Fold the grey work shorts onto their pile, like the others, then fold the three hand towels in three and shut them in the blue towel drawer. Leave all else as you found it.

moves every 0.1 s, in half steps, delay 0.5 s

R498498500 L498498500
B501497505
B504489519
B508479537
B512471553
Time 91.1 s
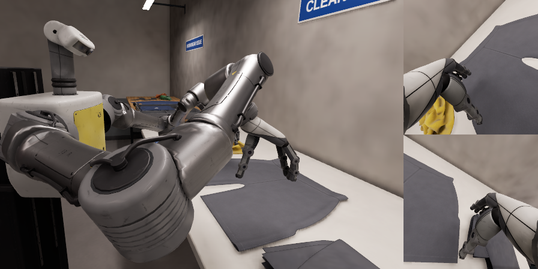C514 R541560390500600500600500504104t509490633i525612635m507613635r489613631e484537312 L526575510500600500400500496104t509510633i525388635m507387635r489387631e456573568

B515466562
B516464565
B515466562
B512472552
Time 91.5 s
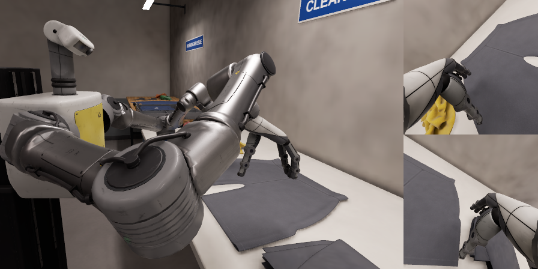C514 R543560393500600500600500508104t509490633i525612635m507613635r489613631e487537313 L524575512500600500400500492104t509510633i525388635m507387635r489387631e454573568

B508480536
B504490517
hold
hold
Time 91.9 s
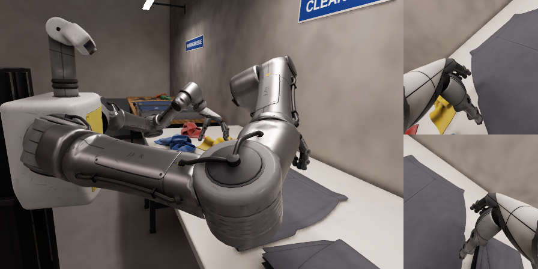C514 R556560407500600500597500525104t509490633i525612635m507613635r489613631e513537318 L515575521500600500403500475104t509510633i525388635m507387635r489387631e437573564

hold
hold
hold
hold
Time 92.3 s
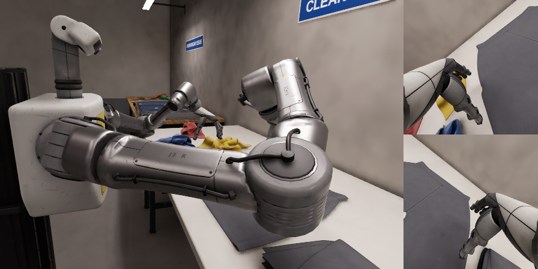C514 R560560415500600500594500534104t509490633i525612635m507613635r489613631e529537324 L510575525500600500406500466104t509510633i525388635m507387635r489387631e426573561

hold
hold
B503492500
B508479500
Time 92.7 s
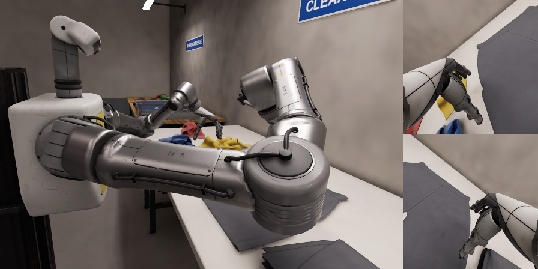C514 R560560416500600500594500534104t509490633i525612635m507613635r489613631e529537324 L510575526500600500406500466104t509510633i525388635m507387635r489387631e426573561

B512468500
B513467500
B510475500
hold
hold
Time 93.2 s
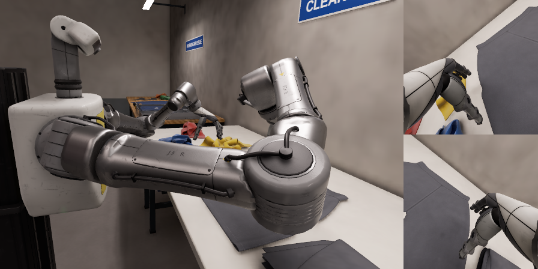C514 R561560415500600499594500534104t509490633i525612635m507613635r489613631e529537323 L511575525500600499406500466104t509510633i525388635m507387635r489387631e427573560

hold
hold
hold
hold
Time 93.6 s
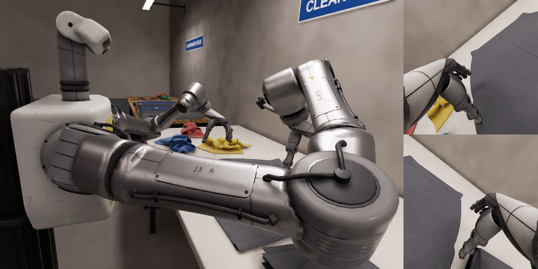C514 R571561403499600500594501533104t509490633i525612635m507613635r489613631e538537314 L521575513499600500406499466104t509510633i525388635m507387635r489387631e436573550

hold
hold
hold
hold
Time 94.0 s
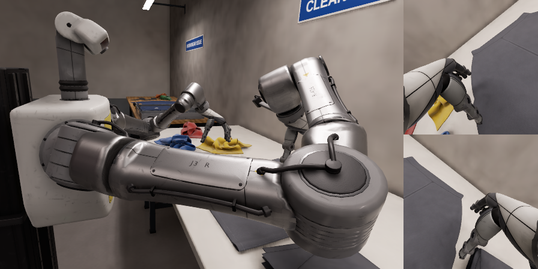C514 R569560405500600500594500534104t509490633i525612635m507613635r489613631e538537313 L519575515500600500406500466104t509510633i525388635m507387635r489387631e435573550

R494498495500504500500t500501500i500499500m500499500r500499500 L507498493500502500500t500499500i500501500m500501500r500501500e506492501
R488498495500508500500t501504501i500496501m500495500r500496500 L515498485500506500500t501496501i500504501m500505500r500504500e510482503
R477500490500516500500t501507500i500493500m500492500r500492500 L528498476502510500500t501493500i500507500m500508500r500508500e522476502
R469502485500522500500t501509500i500491500m500490500r500490500 L541498466502516500500t501491500i500509500m500510500r500510500e541484492
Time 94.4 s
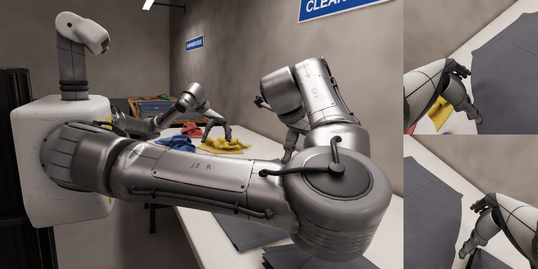C514 R570560405500600500594500534104t509490633i525612635m507613635r489613631e538537313 L520575515500600500406500466104t509510633i525388635m507387635r489387631e436573550

R463502483500528500500t502510500i500490500m500490500r500490500e500480502 L554498455502520498500t502490500i500510500m500510500r500510500
R458502480500532500500t502510500i500490500m500490500r500490500e498464500 L563500447502522498500t502490500i500510500m500510500r500510500
R456504480500534500500t502510500i500490500m500490500r500490500e498458504 L563500445502524498500t502489500i500510500m500510500r500510500
R457508482498534500500t502511500i500490500m500489500r500489500e501462510 L563500443502524498500t502489500i500510500m500511500r500511500
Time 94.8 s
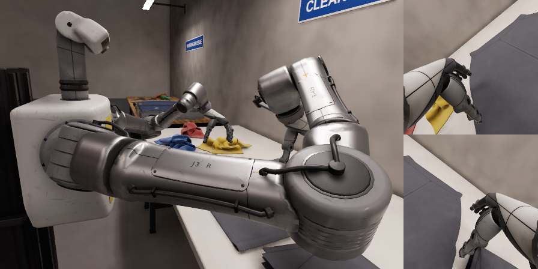C514 R568560404500600500596500530100t509493634i525609636m506609635r489610631e538536313 L522575513499600500405499469100t509507634i525391636m506391635r489390631e437571550

R459508482498534502500t500503500i500499500m500499500r500494500e503466514 L563500443502524498500t500497500i500501500m500501500r500506500
R462510480500536502500t501513500i500494500m500497500r500495500e501464514 L565502444502524498500t501488500i500507500m500503500r500505500
R462512480500536502500t500501500i500498500m500497500r500499500e501466514 L563502443502524498500t500499500i500502500m500503500r500501500
R463512483498534500500t500502500i500496500m500495500r500498500e504472518 L564502441502524496500t500498500i500504500m500505500r500502500
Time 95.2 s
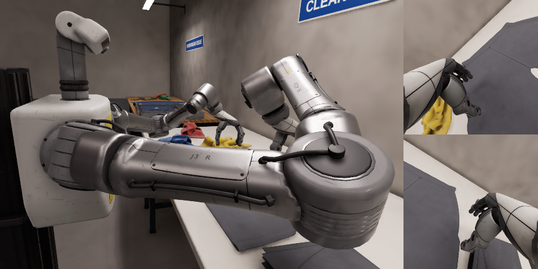C514 R561561400500600501600500509074t511506634i525596636m506596635r489597631e538532313 L534575503499600502401499483074t511494634i525404636m506404635r489403631e447569547

R463512483498534500500t500507499i500495499e504472522 L564502441502524496500t500493499i500505499
R465514483500534502500t500500501i500499500e502474520 L564504441502524498500t500500501i500501500
R467516483500534502500t500498500e502476520 L564506439502524498500t500502500
R467516483500534502500e502476522 L562504439500524496500
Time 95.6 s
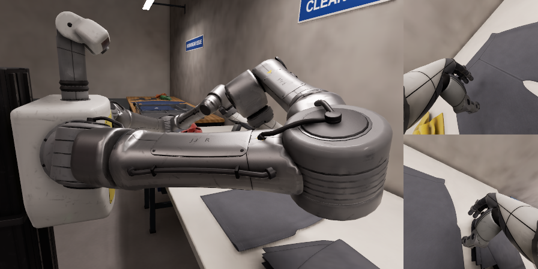C514 R553564396500600501599500483056t513517634i525588636m506590635r489588631e537524315 L548576492499600504400499501056t513483634i525412636m506410635r489412631e461568540

R469518485498534502500e502470524 L562504439500524496500
R471518485498534502500e502474524 L560506439502524498500
R471518485498532502500e502480520 L562508437502524498500
R471522483500530500500e503490516 L562510437502522496500
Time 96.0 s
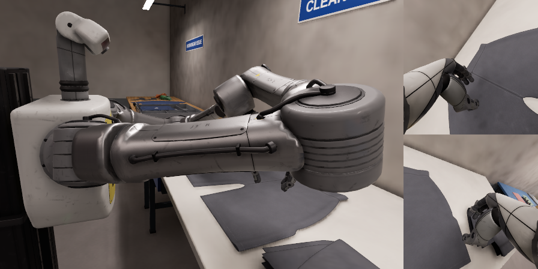C514 R546567392501600501591500459051t513519634i525585635m506586635r489587631e538518318 L562577480500600506402499518051t513481634i525415635m506414635r489413631e473566531

R473526484500528500500e503494516 L560512437503522494500
R475530484500528502500e503492516 L560516437503522494500
R477532486500528502500e503492516 L560520437502520496500
R479536486500528500500e502492518 L560524435502520496500
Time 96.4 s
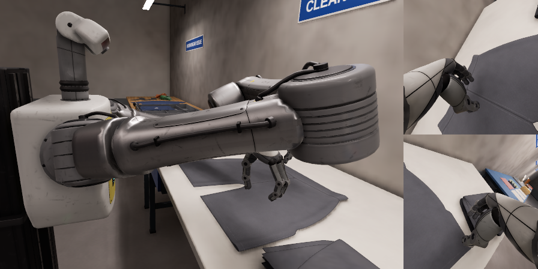C514 R540571389500600500578500438054t513516634i525586636m506586635r489587631e538512322 L576578468501600507406499535054t513484634i525414636m506414635r489413631e484564521

R479540484500528502500e503498516 L558528433503522494500
R479540486500528502500e505500516 L558526435503520494500
R481538488500526500500e504498518 L552524440503518494500
R485534489500522500500e503494516 L543522450502516496500
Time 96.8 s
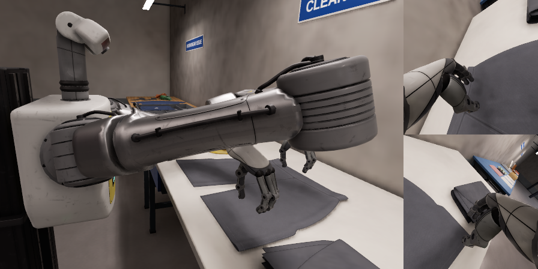C514 R535577385500600500564500423054t513516634i525586636m506586635r489587631e538510325 L589581455504600509413499549054t513484634i525414636m506414635r489413631e493560508

R491524493500516502500e501494512 L529516464502512496500
R492512495500510502500e499494508 L518508478500508496500
R494504499 L507504491
hold
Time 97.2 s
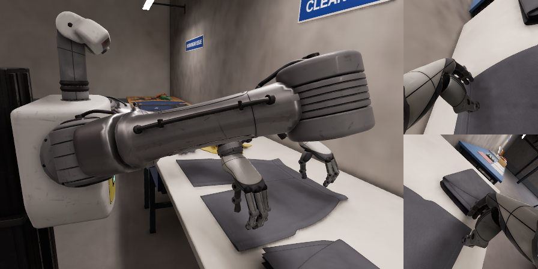C514 R531586382500600500546500411054t513516634i525586636m506586635r489587631e538508328 L602587441507599510421499562054t513484634i525414636m506414635r489413631e501557491

hold
hold
hold
hold
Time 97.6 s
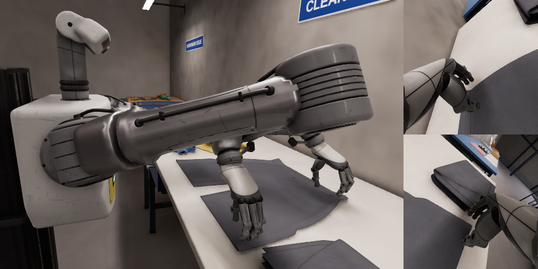C514 R530591380500600500537500407054t513516634i525586636m506586635r489587631e539507331 L609591434509599510426500568054t513484634i525414636m506414635r489413631e505552477

L494496501
R496496502 L494494503
hold
hold
L496498500
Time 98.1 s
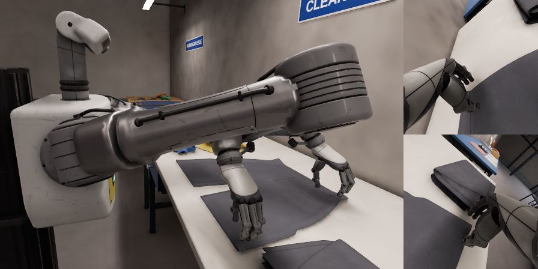C514 R530591380499600500537501407054t513516634i525586636m506586635r489587631e539507331 L609591434510599510426500568054t513484634i525414636m506414635r489413631e505553477

hold
R498500502 L496500500
R498504502e499494508 L496502502
R498510502e499490512 L496508502
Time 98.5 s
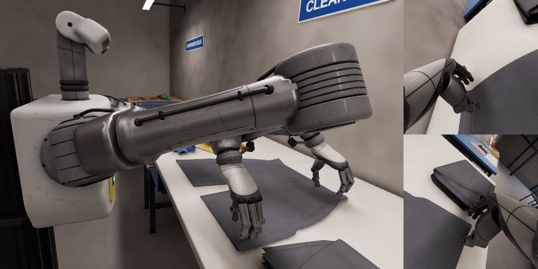C514 R529590380499600500537501407054t513516634i525586636m506586635r489587631e539506331 L608590435510599510426500568054t513484634i525414636m506414635r489413631e505553478

R498514502e501496512 L496516502
R498520502e503502512 L496522500
R498524500 L496524500
R500524500 L496522500
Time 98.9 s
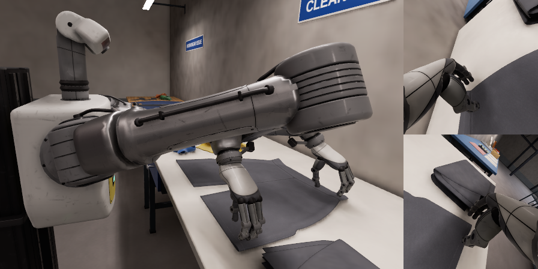C514 R529591380499600500537501407054t513516634i525586636m506586635r489587631e539507331 L608591434510599510426500568054t513484634i525414636m506414635r489413631e505553477

R498522502 L496522500
R498518502 L498518500
R498512502 L498512500
L496504500
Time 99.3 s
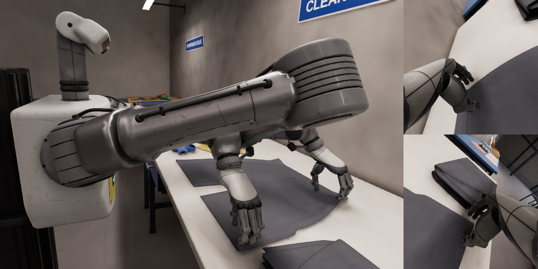C514 R530595381500600500537500407054t513516634i525586636m506586635r489587631e539505334 L608595434509599510426500568054t513484634i525414636m506414635r489413631e505555477

R498500500
hold
hold
R498500502
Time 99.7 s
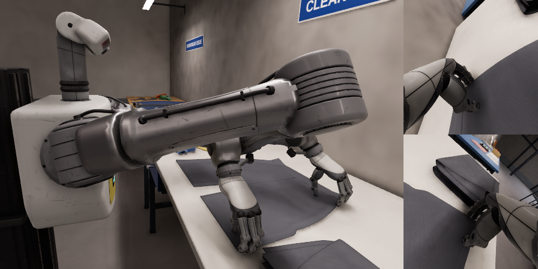C514 R530599381499600500537500407054t513516634i525586636m506586635r489587631e540508335 L609599434510599510426500568054t513484634i525414636m506414635r489413631e504558477

Rt501503501i500496500m500496500r500496500 L496500502t501497500i500504500m500504500r500504500
R498502504t501505500i500495500m500495500r500495500 L494502503t501495500i500505500m500505500r500505500
R495502506i500495500m500495500r500495500 Lm500505500r500505500
R495504506t501505500i500494500m500495500r500495500 L493504505t501496500i500505500m500505500r500505500
R498504504i500494500m500495500r500495500 L493504505t501497500i500505500m500505500r500505500
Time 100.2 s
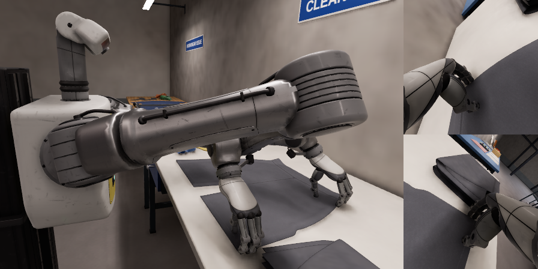C514 R530600380499600501537501407054t513515634i525586636m506586635r489587631e540509335 L608600434510599510426500568054t513484634i525414636m506414635r489413631e504558477

R498504504t501504500i500494500m500495500r500495500 L493504505t500497500m500505500r500505500
R497504506t501505500i500494500m500495500r500495500 L493504505t500497501i500506500m500505500r500505500
R497504506i500494500m500495500r500495500 L493504505t501497501m500505500r500505500
R497504506t501505500i500493500m500495500r500495500 L493504507t501496500i501506500m500505500r500505500
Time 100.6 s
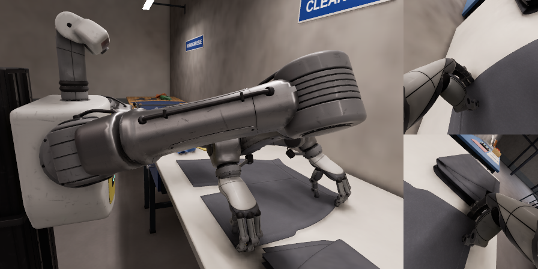C514 R529600381499600501537501407046t513519634i525581636m506581635r489581631e540509336 L608600434510599510426501568046t514480634i524416636m506419635r489419631e504558477

R497504506t501505500i500493499m500495500r500495500 L493504507t501494500i501507500m500505500r500505500
R497504506t501505500i500493499m500495500r500495500 L493504507t501494500i500507500m500505500r500505500
R497504506t501505500i500494500m500495500r500495500 L493504505t501495500i500508500m500506500r500505500
Rt501505500i500495500m500495500r500495500 L493506505t501495500i500508499m500506500r500505500
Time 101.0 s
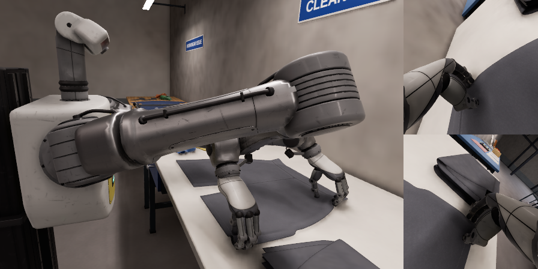C514 R529600382500600501537501407037t514521634i525575636m506574635r489575631e540509336 L607600434510599510426501568039t514477634i524419636m506426635r489425631e504559478

R498504504t501505500i500495500m500495500r500495500 L493506505t501494500i500509499m500506500r500505500
R497504506t501505500i500494500m500494500r500495500 L493506507i500508499m500506499r500505500
Rt501506500i500494500m500494500r500495500 L493504505t501494500i500506500m500506500r500505500
R500504504t501505500i500494499m500494499r500495500 L493504505t501493500i500506500m500505500r500505500
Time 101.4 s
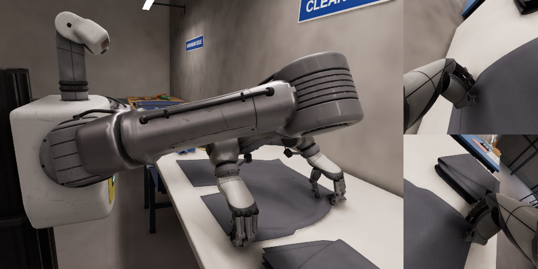C514 R529600383499600501537501407025t514526634i525567635m506568636r489568631e541509337 L607599435510599510426501568027t515471635i525424636m506432636r489432631e503560480

R498504504t501506500i500493499m500494499r500494500 L493504505t501493500i500506500m500505500r500506500
R497504506t501506500m500494500r500494500 L493504505t501492499i500507499m500506499r500506500
Rt501506500i499496499m500495500r500494500 L493506505t501492499i500507499m500506499r500506500
R498506504t501507500i499497499m500495500 Lt501492499i500506499
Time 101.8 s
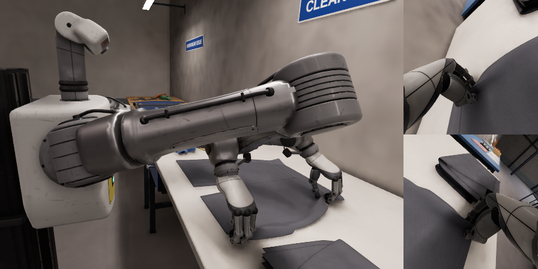C514 R528600384499600501537501407015t515530634i525560636m506561636r489562632e541509338 L606600436510599510426501568014t516466635i525432636m506439635r489438632e503560481

R498506502t500503499i499499500m500499499 L496504504t501497499i499505500
Rt502514496i498493498m500495498 Li499506500m500502499
Rt503525491i496486495m499492496 Li499507499
Rt504533487i495482492m499489495 Lt501494499i500504499m500503499
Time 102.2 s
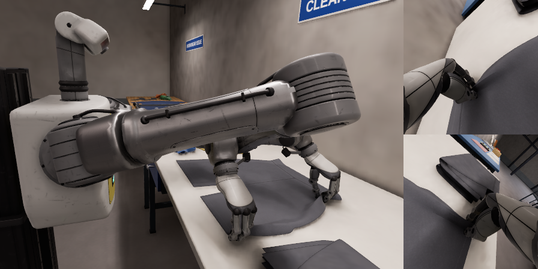C514 R528600385499600501537501407004t516534635i526554635m506555636r489555632e541509339 L605600437510599510426501568003t517461635i525439636m507445636r489445632e503561482

Rt504533486 Lt502483495i498507497m499506498
Rt504533486i496483492 Lt503472490i497513494m499509496
Rt504533486 Lt505465484i496518491m499511493
Rt504534486 Lt504465485m499511494
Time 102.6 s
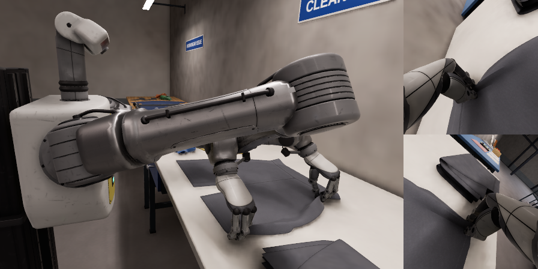C514 R528600385499600501537501407002t516536635i525553636m507554636r489552632e541509340 L605599437510599510426500568001t516461635i525443637m507445636r489448632e503561482

Rt504534486i495484492 Lt504466485
Rt504533486 Lt504466485
Rt504533486 Lt504466484m500511494
Rt504533486m497488494 Lt504466484
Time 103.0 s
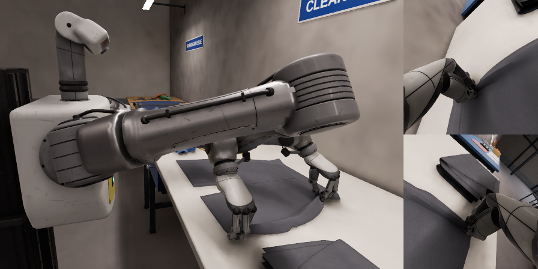C514 R528599385500600501537501407000t516536635i525551635m508554636r489552632e541509340 L605599437510599510426500568000t517460635i525444636m507445637r489448632e502561482

R498502500t504533486 Lt504466484
R498496500t504533486 L498500502t504466485
R498484502t504533486 L498494504t504466485
R495466506t504533486 L496486504500502500500t504466485
R493452509t504532486 L493476505500504500500t504466485
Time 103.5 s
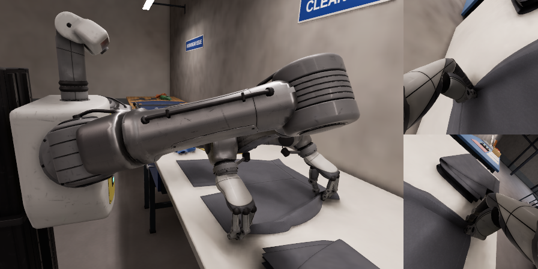C514 R528600385499600501537501407000t516537635i526552635m508554636r489552632e541509340 L605600437510599510426500568000t517460635i518443635m506446636r489448632e502561483

R493444513t504532486e483448511 L493468507500504500500t503473489i503514494m499509495
R493442515t504532486e476434516 L493468509500504500500t502481494i504510497m499507497
R492440517t504532486 L493470509500504500500t502482494
R490442519t504532486 L493470509500504500500t502482494
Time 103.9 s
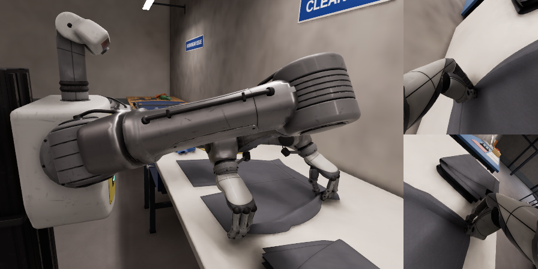C514 R528598385499600500537501407000t516538635i526553635m502552636r489551631e541509340 L605599437509599510426500568000t517460635i518444635m507446636r489448632e502561483

R490444519t504532486e483464509 L493470509498504500500t502481494
R490446521t504532486e476452518 L491472509498506500500t502481494
R490446525t504532486e476454520 L491472513496506500500t502481494
R487446529t504532486e480464522 L491472513496506500500t502481493
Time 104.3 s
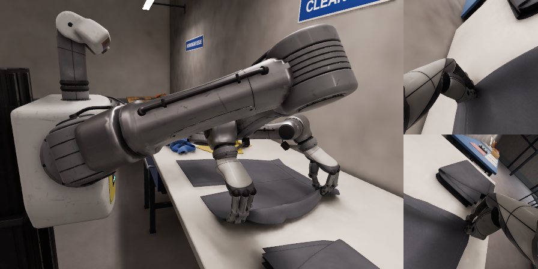C514 R527588387500600500537500407000t516538635i526553635m502552636r489551631e537498341 L604594438510599510428500570000t517460635i522444636m508445636r489448632e503558484

R487448533t504532486e475458528 L491474515494506499500t502481493
R487448535t504532486e471454532 L491474515494508499500t502481493
R485450537t504532486e475464532 L490474517496508500500t502481493
R484454539t504532486 L491474515496506498500t502481494
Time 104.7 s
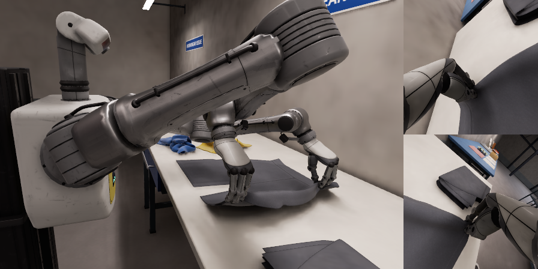C514 R526576391500600500537501407000t516538635i526553635m502552636r489551631e533489343 L604589440510599509431500572000t517460636i524444636m507445637r489448632e503555486

R484456539t504532486e483476533 L491476515496506498500t502481494
R484458539500498500500t504532486e473466536 L491478515496508500500t502481494
R482460541t504532486e470466539 L490476517496508500500t502481493
R482462545500498500500t504532486e476478538 L488476519496506500500t502481493
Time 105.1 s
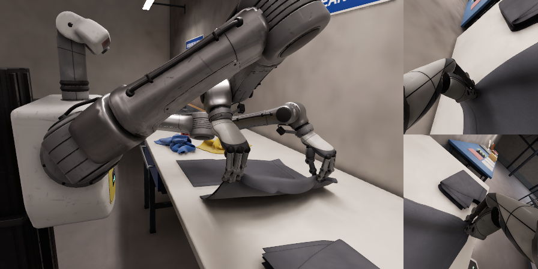C514 R524565398500600500537500407000t516538635i526553635m502552636r489551631e527479348 L602583443511599505434503575000t517460635i524444636m507445637r489448632e502554490

R482464547500498500500t504532486e480482538 L488478519496506500500t502481493
R484468545500496500500t504532486e470474541 L488480517496506500500t502481493
R484472541t504532486e468474539 L491482515496506498500t502481494
R485478533502498498500t504532486 L491486513496504500500t502481494
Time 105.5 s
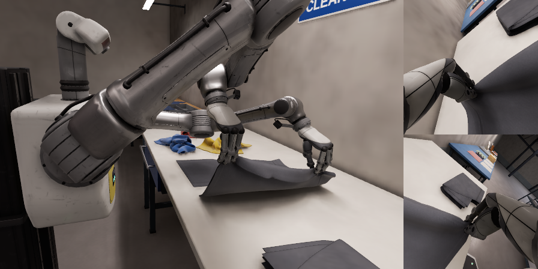C514 R521556406500600500537500407000t516538635i526553635m502552636r489551631e522472354 L601579446512599502438506579000t517460636i524444636m507445637r489448632e501552493

R490486523t504532486 L493490507498504500500t502481494
R495492512t504532486 L496494504t502481493
Rt504532486 Lt502481493
Rt504532486 Lt502481493
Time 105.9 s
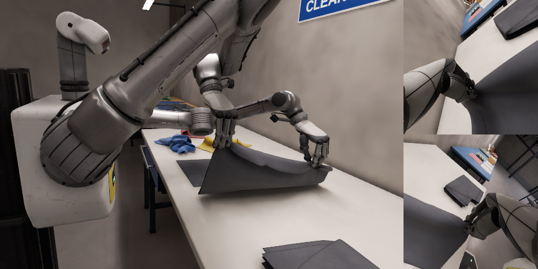C514 R518549415499600499539500408000t516538635i526553635m502552636r489551631e516467362 L599574449513599498442509581000t517460635i524444636m507445637r489448632e500551496

Rt504532486 Lt502481493
Rt504532486 Lt502481493
Rt504532486 Lt502481494
Rt504532486 L498498498t502481494
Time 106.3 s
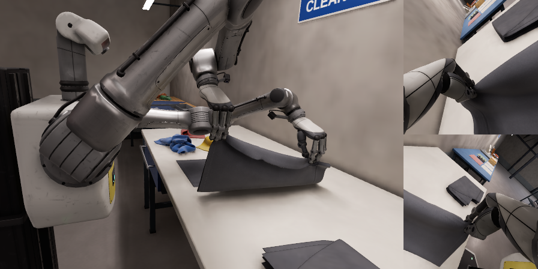C514 R516546421500600500540500408000t516538635i526553635m502552636r489551631e512464367 L598572451513599496445510583000t517460636i524444636m507445637r489448632e500550498

R498498498t504532486 Lt502481494
Rt504532486 L498498498t502481493
R498498498t504532486 Lt502481493
Rt504532486 Lt502481493
Rt504532486 Lt502481493
Rt504532486 Lt502481493
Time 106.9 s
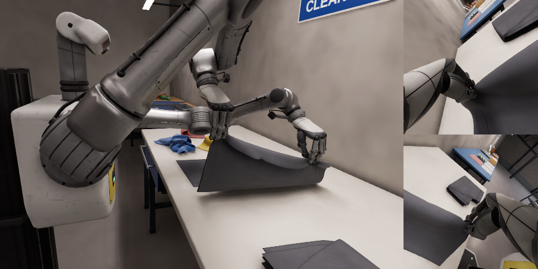C514 R516546421500600500540500408000t516538635i526553635m502552636r489551631e512464367 L598572451513599496445510583000t517460636i524444636m507445637r489448632e500550498

Rt504532486 Lt502481494
Rt504532486 Lt502481494 B500507500
Rt504532486 Lt502481494 B500519500
Rt504532486 Lt502481493 B500533500
Rt504532486 Lt502481493 B499545500
Rt504532486 Lt502481493 B499555500
Rt504532486 Lt502481493 B499561500
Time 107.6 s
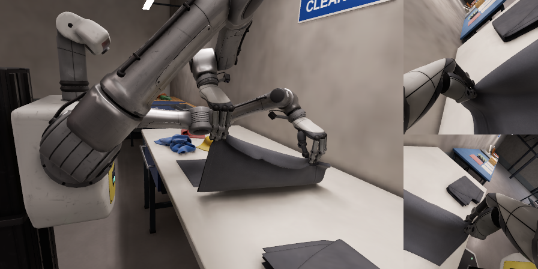C514 R516546420500600500540500408000t516538635i526553635m502552636r489551631e512464366 L598573451513599496445510583000t517460635i524444636m507445637r489448632e500550498

Rt504532486 Lt502481494 B499564501
Rt504532486 Lt502481494 B499563501
Rt504532486 Lt502481494 B500559500
Rt504532486 Lt502481493 B500552500
